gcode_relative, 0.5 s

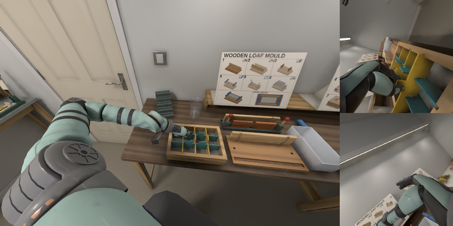R 412 -410 485, 51 86 1, 85 -50 18, 81, tips 13 -10 103, 18 89 104, 3 90 105. L 407 186 94, 43 1 -90, -35 92 -16, 0, tips 13 -34 104, 19 -45 106, 5 -45 105. Base. Head 33 42. Camera 91 45 592, 59 41 -70, 54 -84 -3

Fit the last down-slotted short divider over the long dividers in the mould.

T2 G91 G1 X-0.1 Y-0.1 Z-11.5
